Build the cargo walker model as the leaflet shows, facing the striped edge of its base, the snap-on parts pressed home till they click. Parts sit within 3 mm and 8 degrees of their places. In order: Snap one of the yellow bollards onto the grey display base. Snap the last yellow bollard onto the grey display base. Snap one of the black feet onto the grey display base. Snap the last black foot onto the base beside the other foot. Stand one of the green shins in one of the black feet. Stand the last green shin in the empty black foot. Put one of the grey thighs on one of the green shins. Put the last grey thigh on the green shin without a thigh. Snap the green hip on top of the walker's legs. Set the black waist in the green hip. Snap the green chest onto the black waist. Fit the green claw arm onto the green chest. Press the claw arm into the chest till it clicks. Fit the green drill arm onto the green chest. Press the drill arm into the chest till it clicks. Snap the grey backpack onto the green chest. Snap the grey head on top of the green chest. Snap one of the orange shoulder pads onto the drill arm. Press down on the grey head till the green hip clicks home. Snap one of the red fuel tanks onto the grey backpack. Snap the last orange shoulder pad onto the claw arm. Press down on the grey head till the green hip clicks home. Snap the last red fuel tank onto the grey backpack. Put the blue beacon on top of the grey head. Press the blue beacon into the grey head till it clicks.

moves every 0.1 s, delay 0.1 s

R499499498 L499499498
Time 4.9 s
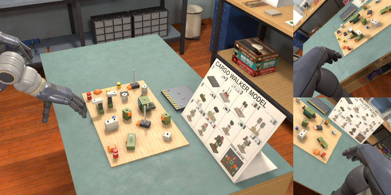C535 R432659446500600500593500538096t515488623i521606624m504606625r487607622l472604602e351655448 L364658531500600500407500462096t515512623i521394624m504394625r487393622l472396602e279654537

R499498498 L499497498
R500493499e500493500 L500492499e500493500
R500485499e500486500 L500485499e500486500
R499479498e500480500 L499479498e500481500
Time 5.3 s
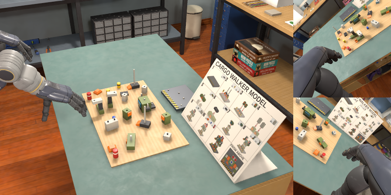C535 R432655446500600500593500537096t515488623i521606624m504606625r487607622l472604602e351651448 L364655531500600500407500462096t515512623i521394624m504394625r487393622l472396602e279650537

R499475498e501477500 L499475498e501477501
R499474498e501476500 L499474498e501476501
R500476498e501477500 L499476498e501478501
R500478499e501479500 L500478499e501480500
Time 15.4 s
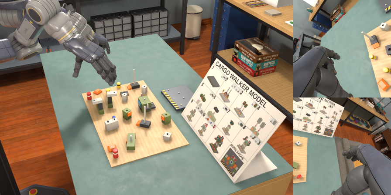C535 R458626452500600500598500481096t515488623i521606624m504606625r487607622l472604602e392622498 L441677579482597519425499434072t515512623i515395624m506456574r490460566l479461560e378627611

B500501500
B501501499
B501501498
B501502498
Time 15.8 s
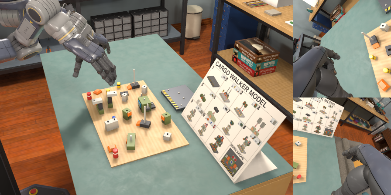C535 R458626452500600500598500481096t515488623i521606624m504606625r487607622l472604602e392622498 L441677579482597519425499434072t515512623i515395624m506456574r490460566l479461560e378627611

B501503497
B502503496
B502504496
B502504496
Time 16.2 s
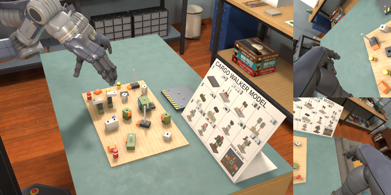C535 R459626452500600500598500480096t515488623i521606624m504606625r487607622l472604602e393622499 L443677579482597519424499435072t515512623i515395624m506456574r490460566l479461560e381627612

B502504495
B502504495
B502505495
B502505495
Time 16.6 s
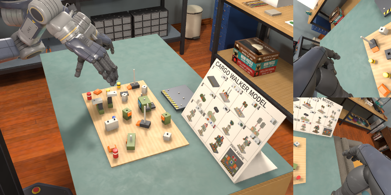C535 R460626452500600500598500478096t515488623i521606624m504606625r487607622l472604602e394622500 L446677580483597520423499436072t515512623i515395624m506456574r490460566l479461560e384627613

B502504495
B502504495
B502504496
B502504496
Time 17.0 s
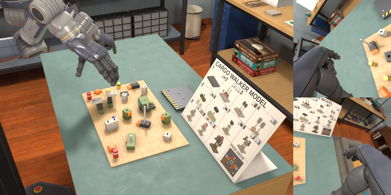C535 R460626452500600500597500477096t515488623i521606624m504606625r487607622l472604602e396622500 L448677580483597520422499437072t515512623i515395624m506456574r490460566l479461560e387627614

B502503496
B502503497
B501502498
B501501498
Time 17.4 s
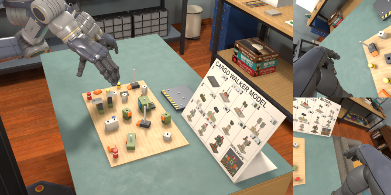C535 R461626452500600500597500476096t515488623i521606624m504606625r487607622l472604602e397622501 L450677580483597520422499438072t515512623i515395624m506456574r490460566l479461560e389627615

hold
hold
hold
hold
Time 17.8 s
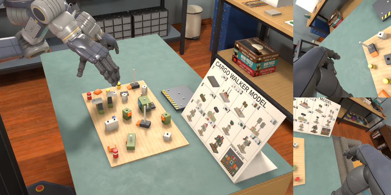C535 R461626452500600500597500476096t515488623i521606624m504606625r487607622l472604602e397622501 L450677580483597520422499438072t515512623i515395624m506456574r490460566l479461560e389627615

hold
hold
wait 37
L498503498t500493502i500513502
L498510497t500488502i500517502
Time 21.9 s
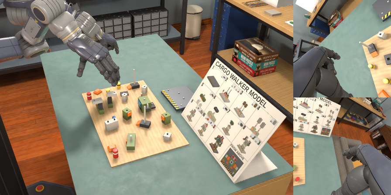C535 R461626452500600500597500476096t515488623i521606624m504606625r487607622l472604602e397622501 L450678579483597520422499438069t515511623i515397624m506456574r490460566l479461560e389628615

L498524494500499500500t500489501i500515501
L498539491500498500500t500489500i500511500
L498549488500497499500t500491499i500511500e508523491
L497554487500497499500t500490500i500511500e509524489
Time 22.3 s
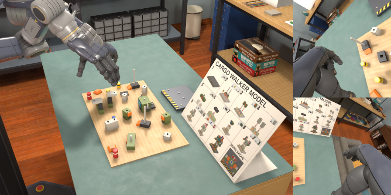C535 R461626452500600500597500476096t515488623i521606624m504606625r487607622l472604602e397622501 L450694576483597519423499436045t515496625i515416626m506456574r490460566l479461560e392636612

L497551488501498499500t500489500i500512500e508524488
L497542490501498499500t500489500i500505500e506522489
L497526493t500490500i500506500
L498512496t500491500
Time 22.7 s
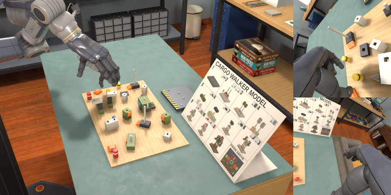C535 R461626452500600500597500476096t515488623i521606624m504606625r487607622l472604602e397622501 L449713572483596520425500434027t515483625i515426626m506456574r490460566l479461560e394645607

L499504498t500500499i500506499l500499499
Lt501495499i501510498m500500498r500499498l500500498
Lt500499500i500501500m501500500r500500501l500500499
Lt500494500i500504500m500500499r501500500
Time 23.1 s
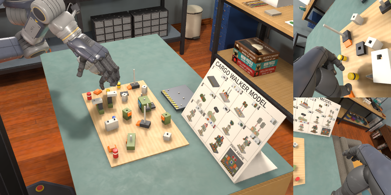C535 R461626452500600500597500476096t515488623i521606624m504606625r487607622l472604602e397622501 L449714572483597520425500434018t516478624i516434625m506456573r490460565l479461559e394646607

L499500500t499498501i499496501m500500501r500500501
L499502500t500497500i500502500
L498506500t499500500i500497500m500500501
L498513499i500498500
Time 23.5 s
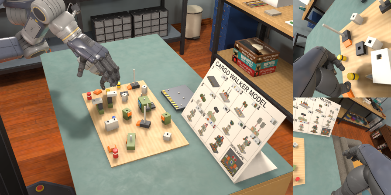C535 R461626452500600500597500476096t515488623i521606624m504606625r487607622l472604602e397622501 L449716572483597520425500433016t515476624i516433625m506457574r490460566l478461559e394646606

L499518499
L499514499
L499508499
L499503500t501500500
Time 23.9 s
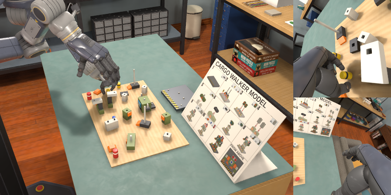C535 R461626452500600500597500476096t515488623i521606624m504606625r487607622l472604602e397622501 L449722572483597520425500433017t514476624i516431625m506456574r490460566l478461559e394649605

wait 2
L499499499
Lt500496500i500504500
Lt500495500
Li500505500
